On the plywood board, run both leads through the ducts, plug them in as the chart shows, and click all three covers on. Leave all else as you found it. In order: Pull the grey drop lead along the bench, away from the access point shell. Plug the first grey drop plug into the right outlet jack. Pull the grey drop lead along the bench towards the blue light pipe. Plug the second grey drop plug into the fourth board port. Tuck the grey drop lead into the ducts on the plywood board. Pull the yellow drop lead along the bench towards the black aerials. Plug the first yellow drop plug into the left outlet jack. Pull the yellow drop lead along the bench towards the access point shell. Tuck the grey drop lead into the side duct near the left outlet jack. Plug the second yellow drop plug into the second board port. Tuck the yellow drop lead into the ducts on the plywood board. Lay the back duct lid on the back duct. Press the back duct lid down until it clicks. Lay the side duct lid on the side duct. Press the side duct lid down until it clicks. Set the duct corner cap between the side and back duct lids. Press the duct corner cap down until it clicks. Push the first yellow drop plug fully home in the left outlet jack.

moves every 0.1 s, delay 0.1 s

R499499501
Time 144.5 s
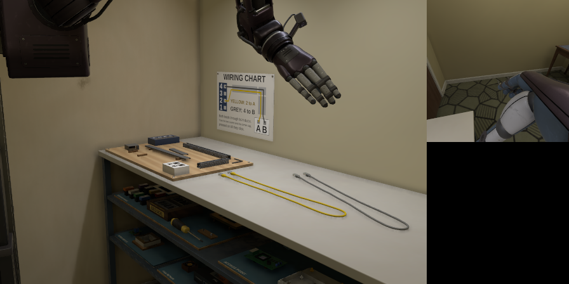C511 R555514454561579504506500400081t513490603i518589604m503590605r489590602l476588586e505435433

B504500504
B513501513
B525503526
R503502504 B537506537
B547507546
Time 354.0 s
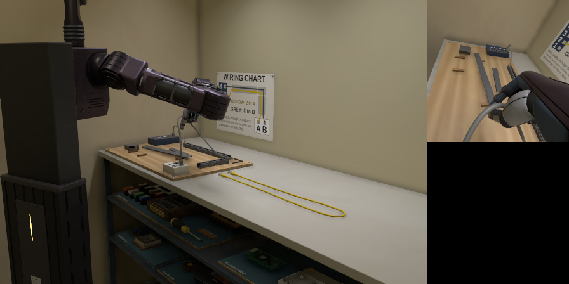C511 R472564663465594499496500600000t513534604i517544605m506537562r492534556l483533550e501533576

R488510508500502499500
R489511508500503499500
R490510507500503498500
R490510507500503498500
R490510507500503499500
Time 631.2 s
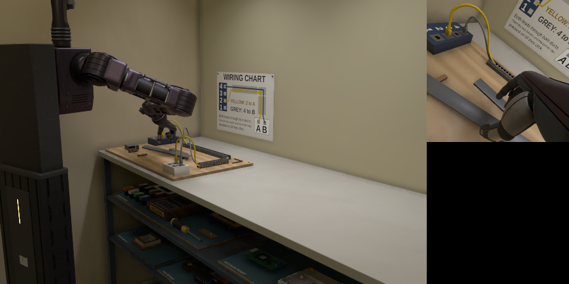C511 R449588712488598513573500568028t513512604i513567605m506536562r492534555l482533550e474538633

R499499500t500494500i500505500m500500501r500500501l500500501
R499501500501500500500
R499513499506500499500t499491501
R499525498511499497500
R498526497509499498500
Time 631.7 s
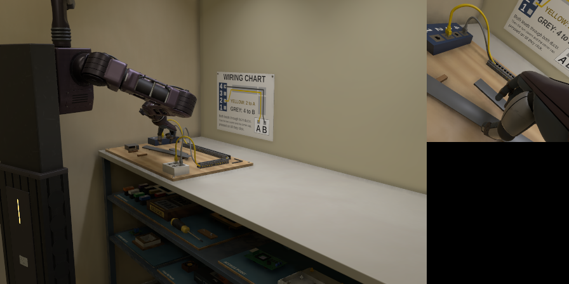C511 R449591712489598516573497568026t513512604i513566605m505536563r492534555l482533550e474539631

R498519498m500500499
R498509500
hold
hold
R499500500
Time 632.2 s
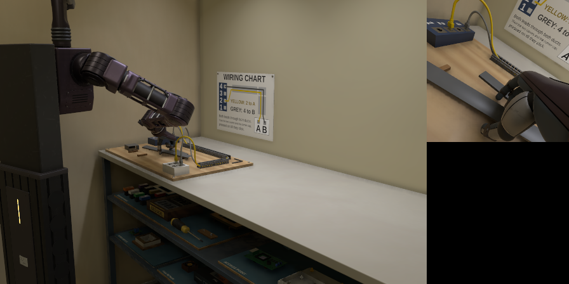C511 R449599711490597524573491568028t513511604i513567605m505536562r492534555l482533550e472545628

Rt500505500i500495500
hold
Rt500505500
Rt500504500i500496500
Rt500504500i500496500
hold
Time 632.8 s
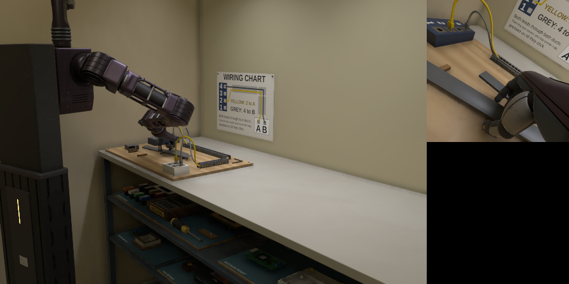C511 R449599711490597524573491568020t513517604i513562605m505536562r492534555l482533550e472545628

Rt500503500i500496500
Rt500503500
Rt500503500i500496500
Rt500504500i500496500
Rt500502500i500498500
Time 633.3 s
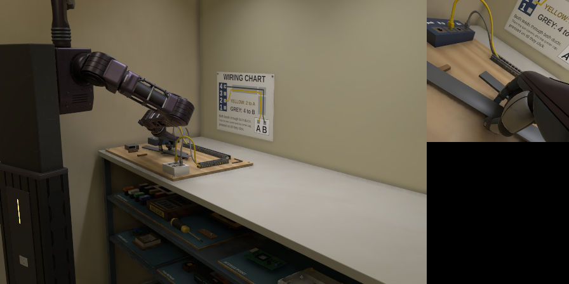C511 R449599711490597524573491568014t513520604i513557605m505536562r492534555l482533550e472545628

Rt501509498i501492498m500500499r500500498l501500498
Rt501515495i502485495m500500497
Rt501517495i502484495r500500497
Rt501517495i502483494m500500497l501500498
Rm500500497r500500498
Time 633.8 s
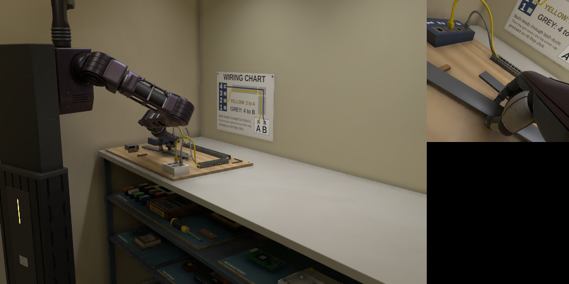C511 R449599711490597524573491568011t513523604i513556605m505536560r492534554l482533549e472545628

Rr500500498l500500498
Rm500500497r500500498l500500498
hold
Rm500500497r500500498l500500498
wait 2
R500499499m500501499r500501498l500501499
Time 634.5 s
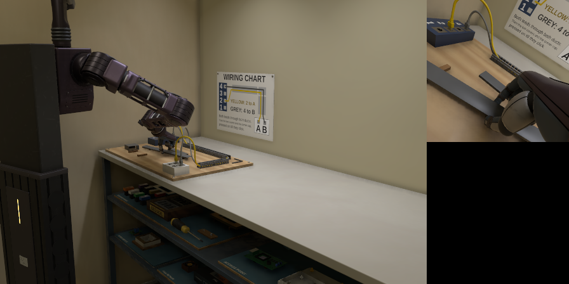C511 R449599711490597524573491568011t513523604i513555605m506536554r492534549l482533545e472545628

hold
hold
hold
R499495501
R500490501r499501499l500501499
R504483501e506489501
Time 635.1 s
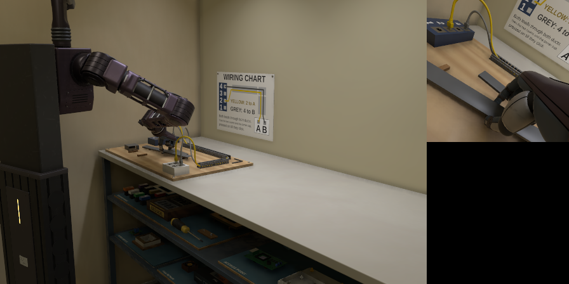C511 R449599711490597524573491568011t513523604i513555605m506537553r492535548l482534544e472545628

R508479502e508486500
R511476504e508485499
R512476504e507485499
R507484503
R502494501
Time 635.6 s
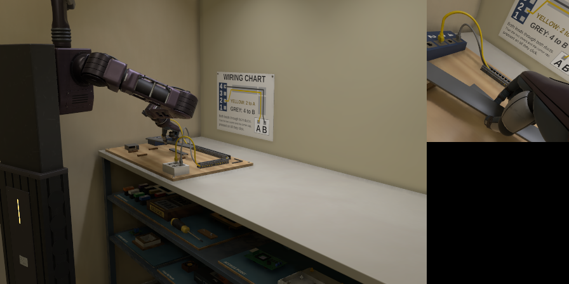C511 R454588713490597524573491568011t513523604i513555605m506537553r491536547l482535543e475538628

hold
hold
R522501502499502501500
R545501503498504503500
R555501504498505504500
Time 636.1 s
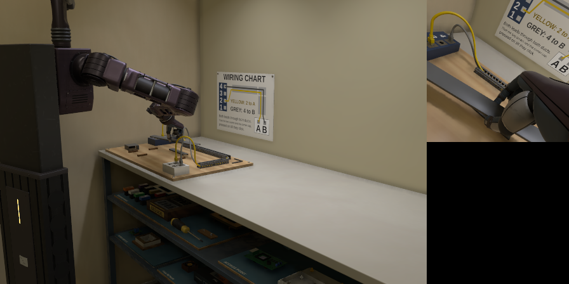C511 R461587713489597523574492567011t513523604i513555605m506537553r491536547l482535543e476536627

R556501505499505503500
R555501505499504503500e504488500
R551502504499504503500
R538509503499503502500
R521517502499502501500
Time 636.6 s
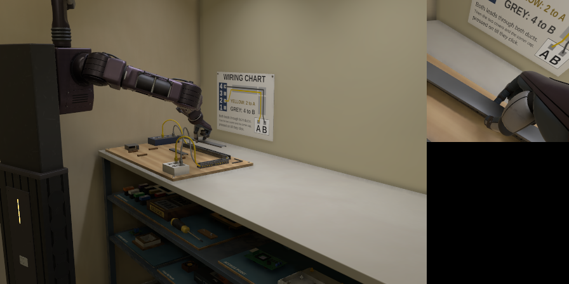C511 R490588716484596522579499561011t513523604i513555605m506537553r491536547l482535543e479531625

R508513501
hold
hold
hold
R499503500
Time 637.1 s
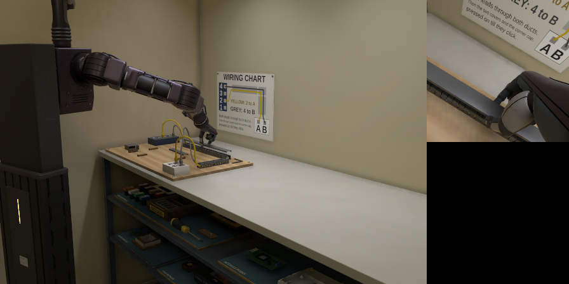C511 R493592716484596521580500560011t513523604i513555605m506537553r491536547l482535543e478532627

R499506500
R498507501
R498506501
Rt500517495r500501500
R498500500
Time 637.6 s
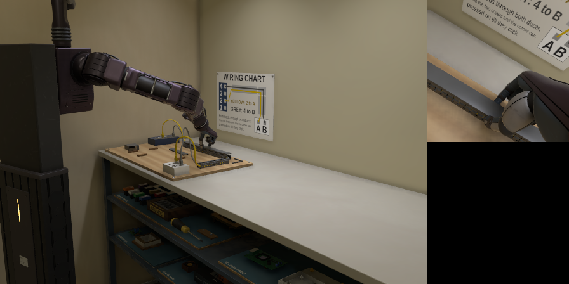C511 R493596716484596521580500560011t513523604i513555605m506537553r491536547l482535543e477534628

hold
hold
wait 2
R499500500
R499502500
R498503500
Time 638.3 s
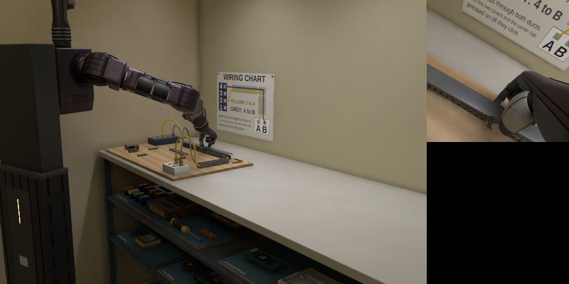C511 R493596716484596521580500560011t511523604i513555605m506537553r491536547l482535543e477534628

R498503499
R499504499
R499499500
hold
hold
